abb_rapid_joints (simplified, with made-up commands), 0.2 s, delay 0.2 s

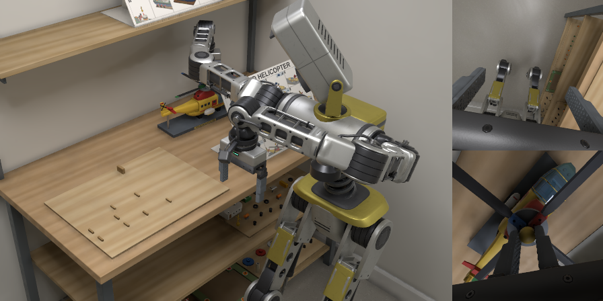R joints 142 86 37 53 89 93 -12, -167 -721 165, -1 -1 -100, -79 62 0, 21. L joints 119 13 -90 85 117 -98 74, 403 2 321, 0 0 -100, 0 -100 0, 110. Torso joints 384. Base. Camera 1305 817 1200, -61 -59 -54, -70 71 2
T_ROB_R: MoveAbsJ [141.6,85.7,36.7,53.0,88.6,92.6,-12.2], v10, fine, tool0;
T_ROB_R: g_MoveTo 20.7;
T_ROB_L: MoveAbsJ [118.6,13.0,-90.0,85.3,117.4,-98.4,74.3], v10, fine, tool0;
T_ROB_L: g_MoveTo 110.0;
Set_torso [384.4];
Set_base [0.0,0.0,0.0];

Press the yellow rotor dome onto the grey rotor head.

T_ROB_R: MoveAbsJ [142.3,85.9,38.7,52.7,86.9,90.5,-11.9], v40, fine, tool0;
T_ROB_R: g_MoveTo 0.2;
T_ROB_L: MoveAbsJ [118.6,12.8,-90.0,85.1,117.4,-98.4,74.4], v10, fine, tool0;
